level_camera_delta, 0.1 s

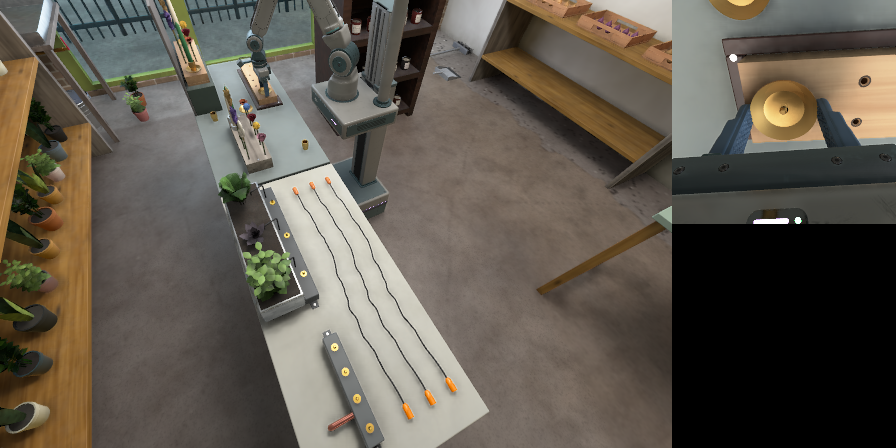R -330 810 1339, 1 100 0, -46 0 89, 65. Base. Camera 873, 3 83 55, 100 -4 0

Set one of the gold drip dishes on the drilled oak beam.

R500503500500500500498 B500500500
